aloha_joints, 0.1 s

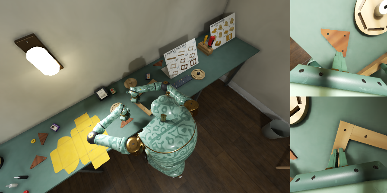R joints 90 5 -84 76 -141 112 -10, 535 18 819, 1 0 -100, 68 -73 0, 6. L joints 98 50 -91 128 -130 107 86, 414 189 855, 0 0 -100, 68 -74 -1, 0. Torso joints 221. Base. Camera -107 198 1999, 47 -21 -86, -53 -84 -9
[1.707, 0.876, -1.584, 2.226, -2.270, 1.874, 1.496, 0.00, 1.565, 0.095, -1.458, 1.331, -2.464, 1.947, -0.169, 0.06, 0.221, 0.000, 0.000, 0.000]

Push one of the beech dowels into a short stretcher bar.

[1.709, 0.876, -1.583, 2.226, -2.269, 1.875, 1.495, 0.00, 1.564, 0.094, -1.459, 1.329, -2.464, 1.945, -0.169, 0.15, 0.220, 0.000, 0.000, 0.000]
